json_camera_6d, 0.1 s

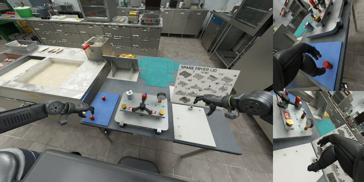R 355 92 495, 0 65 76, -42 -69 59, 70, tips 13 -2 105, 20 80 106, 5 81 105, -8 33 56, -18 33 50. L -314 155 597, 0 65 76, -79 46 -40, 33, tips 12 -17 104, 20 -62 105, 5 -62 105, -8 -34 55, -18 -33 50. Base. Camera 1436, 0 -65 -76
{"right": {"position": [0.355, 0.092, 0.495], "rotation": [-0.907, 0.320, -0.275, -0.422, -0.687, 0.592], "gripper": 0.070, "thumb": [0.013, -0.002, 0.105], "index": [0.020, 0.080, 0.106], "middle": [0.005, 0.081, 0.105], "ring": [-0.008, 0.033, 0.056], "little": [-0.018, 0.033, 0.050]}, "left": {"position": [-0.314, 0.155, 0.597], "rotation": [0.611, 0.598, -0.519, -0.792, 0.464, -0.398], "gripper": 0.033, "thumb": [0.012, -0.017, 0.104], "index": [0.020, -0.062, 0.105], "middle": [0.005, -0.062, 0.105], "ring": [-0.008, -0.034, 0.055], "little": [-0.018, -0.033, 0.050]}, "base": [0.000, 0.000, 0.000]}

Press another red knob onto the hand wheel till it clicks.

{"right": {"position": [0.355, 0.092, 0.495], "rotation": [-0.907, 0.319, -0.275, -0.422, -0.687, 0.592], "gripper": 0.070, "thumb": [0.013, -0.001, 0.105], "index": [0.020, 0.080, 0.106], "middle": [0.005, 0.081, 0.105], "ring": [-0.009, 0.033, 0.056], "little": [-0.018, 0.033, 0.050]}, "left": {"position": [-0.313, 0.171, 0.615], "rotation": [0.611, 0.598, -0.519, -0.791, 0.464, -0.398], "gripper": 0.033, "thumb": [0.012, -0.017, 0.104], "index": [0.020, -0.062, 0.105], "middle": [0.005, -0.062, 0.105], "ring": [-0.008, -0.034, 0.055], "little": [-0.017, -0.033, 0.049]}, "base": [0.000, 0.000, 0.000]}
